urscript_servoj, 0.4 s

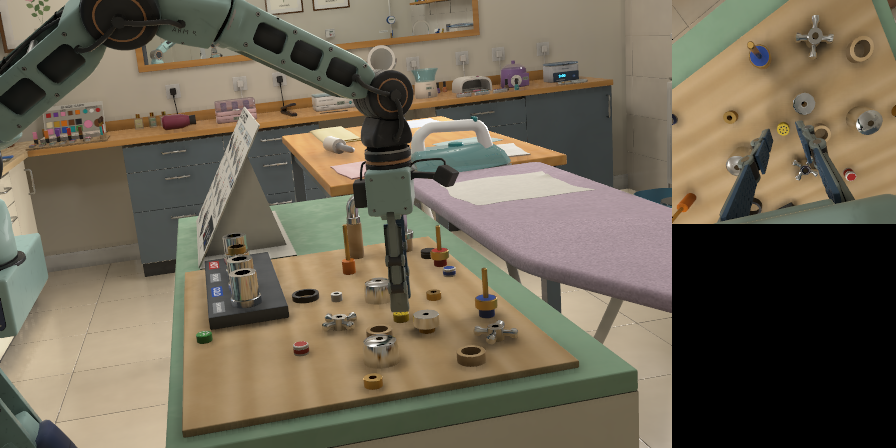R joints 31 55 35 76 -33 60 28, 623 -107 57, 0 0 -100, -31 -95 0, 43. Torso joints 377. Base. Camera 365 -1171 436, 16 96 -24, 98 -19 -10
servoj([0.5369, 0.9561, 0.6192, 1.3191, -0.5818, 1.0443, 0.4895])
rq_move(176)
set_torso([0.377])
set_base([0.000, 0.000, 0.0000])

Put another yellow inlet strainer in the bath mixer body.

servoj([0.5280, 0.9757, 0.6057, 1.3270, -0.5894, 1.0156, 0.4985])
set_base([0.000, 0.000, -0.0002])
